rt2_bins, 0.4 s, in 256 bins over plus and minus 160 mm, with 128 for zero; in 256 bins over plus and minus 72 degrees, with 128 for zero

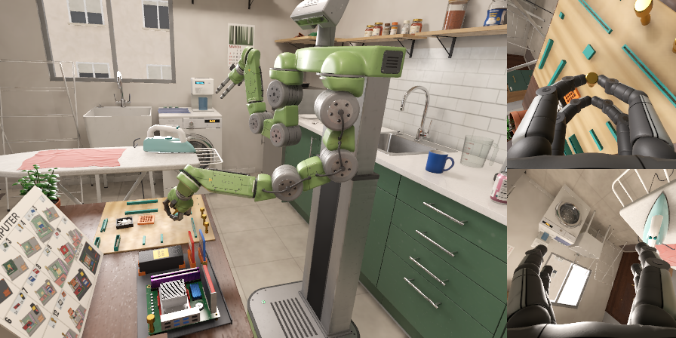R 223 -632 1237, 24 -75 -62, 74 56 -39, 126, tips 18 -74 147, 18 74 147, -18 74 147, -18 -74 147. L 549 -89 819, 22 -60 -77, -59 55 -60, 12, tips 18 15 147, 18 -14 146, -18 -6 144, -18 6 144. Base. Camera 578 986 1381, -28 -90 -34, -96 29 4

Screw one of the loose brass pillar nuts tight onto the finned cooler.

0 128 128 128 128 128 128 0 128 128 128 128 128 128 128 128 128 128 128 128 128 131 127 125 167 173 255 128 128 128 128 128 128 128 128 128 128 128 128 128 128 128
